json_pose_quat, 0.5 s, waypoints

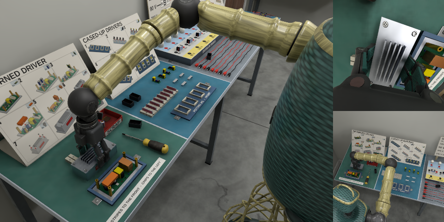R 697 230 35, -1 1 -100, -100 3 1, 68. Base. Camera 197 647 726, 37 -69 -62, -87 -49 3
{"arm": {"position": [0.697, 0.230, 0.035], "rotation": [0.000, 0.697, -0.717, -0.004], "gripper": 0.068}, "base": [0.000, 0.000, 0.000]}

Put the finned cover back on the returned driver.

{"arm": {"position": [0.656, 0.235, 0.092], "gripper": 0.061}}
